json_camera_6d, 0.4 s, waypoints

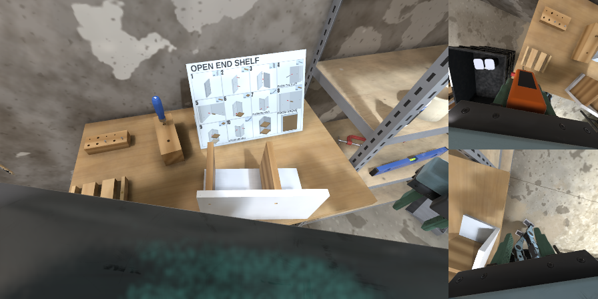R 379 128 406, 1 60 80, 65 61 -46, 44. L -464 -34 330, -1 60 80, 93 -28 22, 42. Base. Head 9 53. Camera 627, 0 -60 -80
{"right": {"position": [0.379, 0.128, 0.406], "rotation": [0.761, -0.520, 0.387, 0.648, 0.606, -0.461], "gripper": 0.044}, "left": {"position": [-0.464, -0.034, 0.330], "rotation": [-0.355, -0.752, 0.556, 0.935, -0.277, 0.223], "gripper": 0.042}, "base": [0.000, 0.000, 0.000], "head": [0.149, 0.929]}

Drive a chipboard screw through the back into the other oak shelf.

{"right": {"position": [0.337, 0.112, 0.433], "rotation": [0.859, -0.117, 0.499, 0.393, 0.774, -0.496], "gripper": 0.048}, "left": {"position": [-0.465, -0.034, 0.329], "rotation": [-0.355, -0.752, 0.555, 0.935, -0.277, 0.223], "gripper": 0.032}, "base": [0.000, 0.000, 0.000], "head": [0.149, 0.929]}
